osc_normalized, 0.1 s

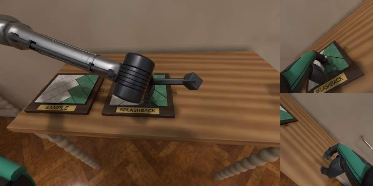R 499 -336 175, 0 0 -100, 94 35 0, 32, tips 15 24 124, 24 70 126, 6 71 126, -10 40 66, -22 39 60. L 440 97 55, 12 3 -99, -97 -21 -12, 22, tips 15 -28 124, 24 -65 125, 6 -65 125, -10 -42 56, -22 -41 51. Base. Head 17 34. Camera 178 25 356, 65 24 -72, 29 -96 -6

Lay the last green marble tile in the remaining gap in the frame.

[0.000, 0.000, 0.000, 0.000, 0.000, 0.000, 0.33, 0.000, 0.000, 0.000, 0.000, 0.000, 0.000, 0.000, 0.000, 0.000, 0.000, 0.000, 0.000, 0.000, 0.000, 0.000, 0.000, -0.002, -0.002, 0.005, -0.009, 0.001, 0.84, 0.000, 0.000, 0.000, 0.000, 0.000, 0.000, 0.000, 0.000, 0.000, 0.000, 0.000, 0.000, 0.000, 0.000, 0.000, 0.000, 0.000, 0.000, 0.000, 0.000]
